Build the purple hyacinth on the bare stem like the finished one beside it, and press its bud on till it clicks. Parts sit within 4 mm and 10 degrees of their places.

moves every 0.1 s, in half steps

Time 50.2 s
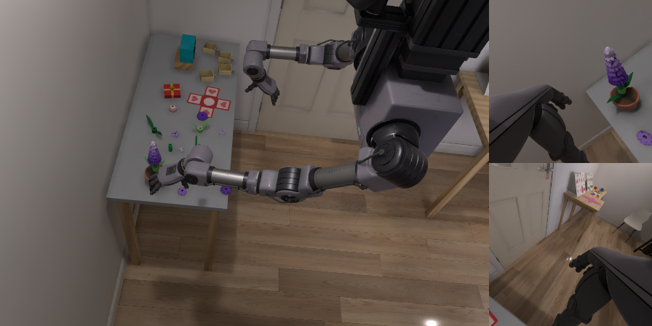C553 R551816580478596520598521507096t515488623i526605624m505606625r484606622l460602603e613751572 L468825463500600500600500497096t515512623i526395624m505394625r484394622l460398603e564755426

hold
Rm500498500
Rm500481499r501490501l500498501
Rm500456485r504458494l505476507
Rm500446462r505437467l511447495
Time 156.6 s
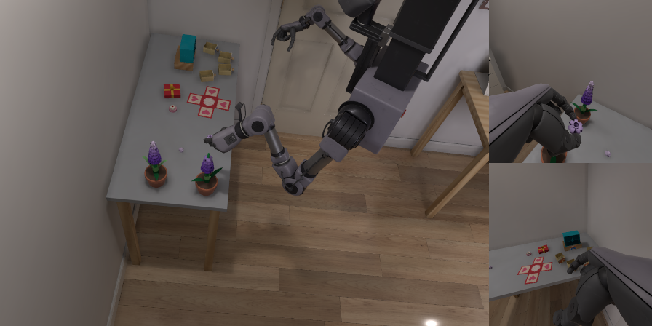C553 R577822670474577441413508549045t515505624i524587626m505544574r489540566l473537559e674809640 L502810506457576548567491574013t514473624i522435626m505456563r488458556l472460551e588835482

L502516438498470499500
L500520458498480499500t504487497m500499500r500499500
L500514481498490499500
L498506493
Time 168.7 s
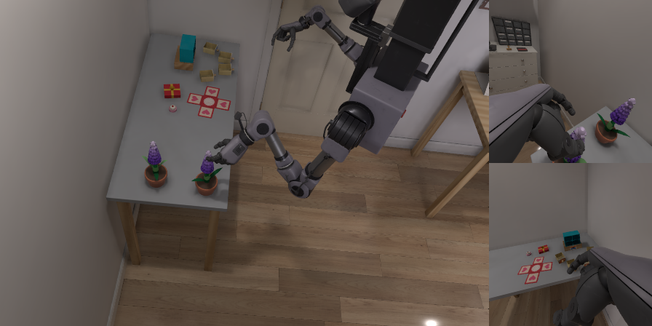C553 R577822670474577441413508549045t515505624i524587626m505544574r489540566l473537559e674809640 L506814493439573531533487593029t515484625i523424626m505457574r489460566l473462559e595837482

L579484460500468500500
L596498454501462498500
L592508453501464498500
L576512459500472500500
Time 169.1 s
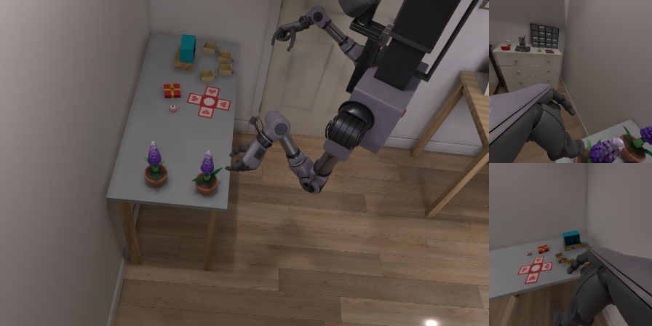C553 R578822670474577441413508549045t515505624i524587626m505544574r489540566l473537559e674809640 L524813483434573516510487599029t515484625i523424626m505457574r489460566l473462559e607838489

L553512470500480500500
L528508485
hold
hold
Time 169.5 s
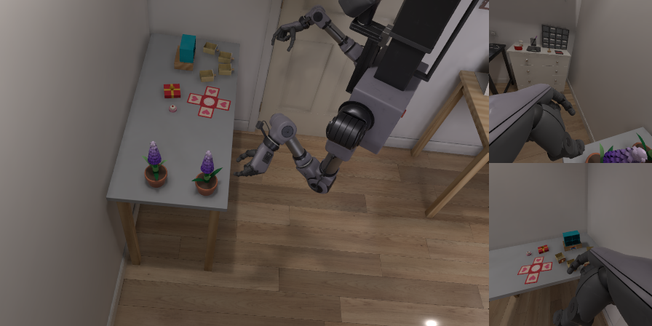C553 R578822670474577441413508549045t515505624i524587626m505544574r489540566l473537559e674809640 L529815480433573512504487599029t515484625i523424626m505457574r489460566l473462559e615838490

hold
L500500500
hold
hold
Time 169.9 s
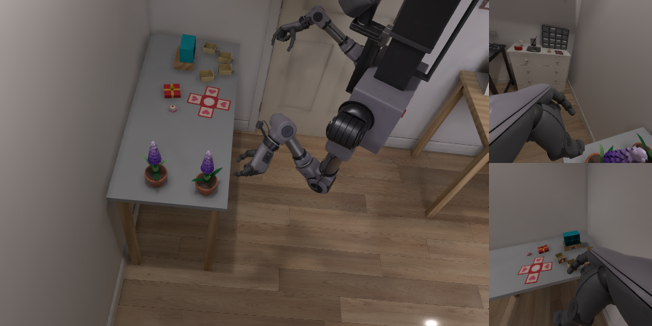C553 R578822670474577441413508549045t515505624i524587626m505544574r489540566l473537559e674809640 L529815480433573512504487599029t515484625i523424626m505457574r489460566l473462559e615838490

hold
hold
hold
